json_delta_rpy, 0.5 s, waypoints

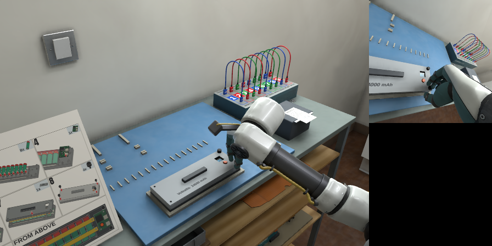R 456 -320 65, 1 0 -100, 65 -76 1, 17, tips 15 30 124, 20 63 125, 4 61 123, -13 64 122, -28 66 110. Base. Camera 219 334 595, 45 -73 -51, -86 -51 -1

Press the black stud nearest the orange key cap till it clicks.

{"arm": {"position": {"x": -1.2, "y": 1.5, "z": 12.5}, "rotation": {"roll": 0.8, "pitch": 0.2, "yaw": -0.2}, "grip": 0.23, "thumb": {"thumb_x": -0.1, "thumb_y": -0.1, "thumb_z": 0.0}, "index": {"index_x": 0.0, "index_y": -0.1, "index_z": 0.0}, "middle": {"middle_x": -0.1, "middle_y": 9.1, "middle_z": 8.1}, "ring": {"ring_x": 0.0, "ring_y": 0.1, "ring_z": 0.0}, "little": {"little_x": 0.1, "little_y": 0.1, "little_z": 0.0}}}
